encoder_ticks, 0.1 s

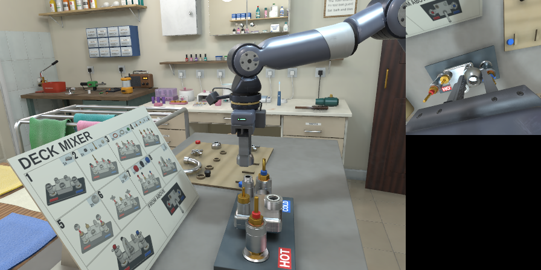R joints -25 54 44 0 82 21, 610 258 159, 0 -1 -100, 8 -100 1, 39. Torso joints 529. Base. Camera 473 920 416, 33 -90 -28, -94 -33 -4
1761,2665,2549,2044,2977,2285,39,529,0,0,2048

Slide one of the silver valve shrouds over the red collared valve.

1697,2680,2491,2049,3020,2343,33,529,0,0,2048
